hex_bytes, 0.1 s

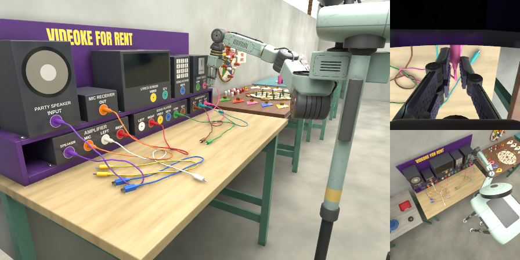R 93 195 1443, -13 99 8, 52 0 85, 13. Base. Camera 369, 0 31 95, 100 -1 0

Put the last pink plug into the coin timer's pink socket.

81A7FC805800800800FFF800800800
